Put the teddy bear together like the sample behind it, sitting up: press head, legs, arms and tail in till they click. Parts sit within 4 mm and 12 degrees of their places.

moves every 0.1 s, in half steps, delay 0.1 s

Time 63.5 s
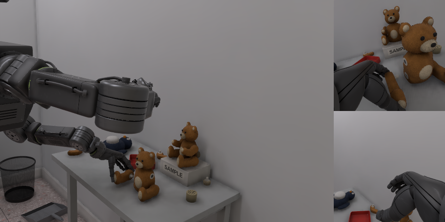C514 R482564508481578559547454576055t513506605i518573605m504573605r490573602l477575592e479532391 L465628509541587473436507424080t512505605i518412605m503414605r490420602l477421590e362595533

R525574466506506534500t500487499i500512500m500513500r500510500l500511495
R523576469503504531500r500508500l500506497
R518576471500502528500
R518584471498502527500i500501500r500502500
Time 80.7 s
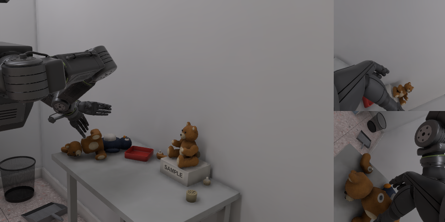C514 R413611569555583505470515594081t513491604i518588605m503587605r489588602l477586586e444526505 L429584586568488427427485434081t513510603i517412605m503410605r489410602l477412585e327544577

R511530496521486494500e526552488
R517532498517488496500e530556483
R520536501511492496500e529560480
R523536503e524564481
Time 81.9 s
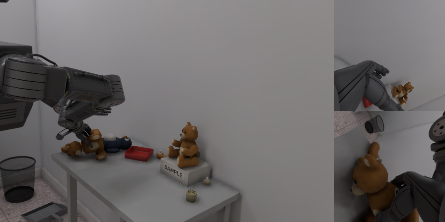C514 R420622571558579520462505592058t512502604i517572606m503572606r489575602l477573591e454548498 L428584586568488427427485434081t512510603i517412605m503410605r489410602l477412585e327544577

Rt505552484i500481497m501493498r500494500
Rt505548485i500478497m501489498r500493500
Ri499475497m501486498l500498500
hold
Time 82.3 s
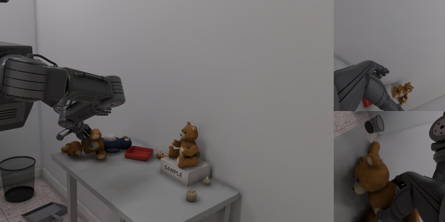C514 R420622570558579520462505592055t513507604i518574605m503575605r489577602l477572592e454548498 L429584586568488427426485434081t512510603i517412605m503410605r489410602l477412585e327544577

hold
Rl500498500
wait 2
R503496497500500503500e508506494
R505492494498500509500e520506485
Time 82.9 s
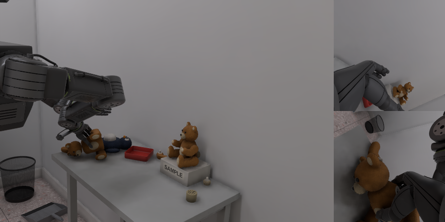C514 R420622570558579520462505592055t514507604i517574605m503574605r489577602l477570592e454548498 L429584586568488427427485434081t512510603i517412605m503410605r489410602l477412585e327544577

R509484489496500515500e532508477
R513474485492500522500t501545485i500473496e541498472
R517466480489500530500e551484467
R519460477486500535500
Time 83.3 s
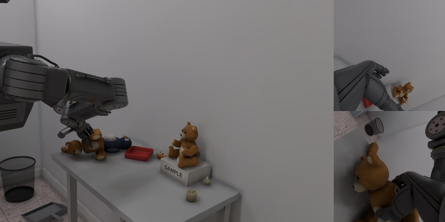C514 R421621569553583518462505592054t516507605i517575605m503574605r489577602l477570592e458549495 L429584586568488427427485434081t512510603i517412605m503410605r489410602l477412585e327545577

R522456474485500537500
R522454474485500540500t499545485l501499500
R524456471485502540500
R527458470488504540500
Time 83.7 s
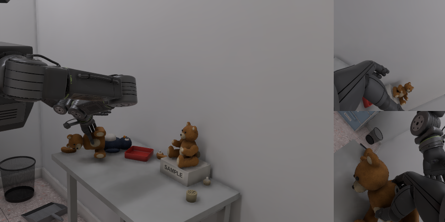C514 R424615566536593511460505592055t515507605i517575605m503574605r489577602l477570592e467545489 L429584586568488427426485434081t512510603i517412605m503410605r489410602l477412585e327544577

R531462466494508539500 L501500496
R536466462498514537500 L501500493504500501500
R541474456502518535500e552500431 L503506487511502499500
R545480452506522534500e549508424 L504512480521504499500
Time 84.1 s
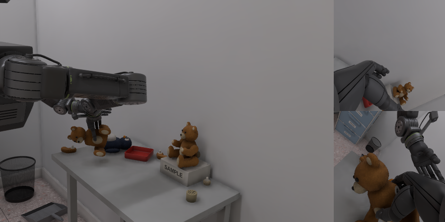C514 R428610561516599505463501593055t514507605i517575605m503574605r489577602l477570592e475542481 L429584586568489427427485434081t512510603i517412605m503410605r489410602l477412585e327545577

R548484448507524532500e547514417 L507524469534506500500
R550488448509526533500e543518413 L509532458545508498500
R550490448509526533500t499545485r501491500l500498500 L511540449555510496500
R550492448509528530500 L512542445561512495500
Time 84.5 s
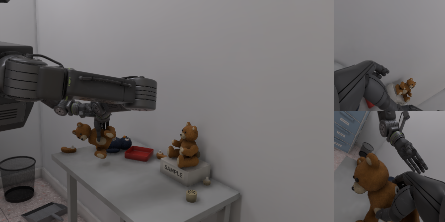C514 R434607554498600508476492597055t514507605i517574605m503574605r489577602l477571592e483543468 L430588582566500425425496434081t512510603i517412605m503410605r489410602l477412585e327546577

R549492447509528530500 L511544439565514494500
R548494448509526530500 L512542438568514493500
R548498448510526532500 L512542435566514492500
R548500448510526532500 L512540435567516491500
